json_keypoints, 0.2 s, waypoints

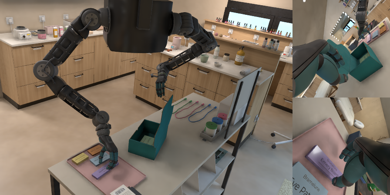R 362 -204 907, 31 -32 -90, 81 58 8, 55, tips 15 12 124, 21 82 125, 4 82 125, -12 83 122. L -48 211 1060, 58 -3 -82, -69 51 -51, 25, tips 15 -27 124, 21 -67 125, 4 -67 125, -13 -68 122. Base. Camera 1311 -389 1770, -84 31 -45, 30 95 11
{"right": {"points": [324.7, -166.4, 1014.4, 331.9, -226.5, 904.1, 392.7, -182.4, 909.8], "thumb": [15.0, 11.7, 124.3], "index": [20.7, 82.0, 125.4], "middle": [4.1, 82.1, 125.3], "ring": [-12.3, 82.5, 121.7]}, "left": {"points": [-117.8, 214.5, 1157.5, -64.0, 222.6, 1048.2, -32.7, 199.4, 1071.2], "thumb": [14.9, -26.8, 124.2], "index": [21.3, -66.9, 125.1], "middle": [4.0, -67.0, 125.2], "ring": [-12.9, -67.5, 121.5]}, "base": [0.0, 0.0, 0.000]}

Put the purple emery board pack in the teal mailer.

{"right": {"points": [325.4, -167.9, 996.1, 333.0, -227.3, 885.7, 393.0, -183.9, 891.4], "thumb": [15.1, 11.8, 124.3], "index": [20.7, 82.1, 125.5], "middle": [4.1, 82.1, 125.4], "ring": [-12.3, 81.1, 121.7]}, "left": {"points": [-118.2, 214.1, 1157.4, -64.5, 222.2, 1048.0, -33.2, 199.0, 1071.0], "thumb": [15.0, -26.7, 124.2], "middle": [3.8, -67.6, 125.1], "ring": [-12.8, -67.6, 121.5]}, "base": [0.1, -0.1, 0.000]}
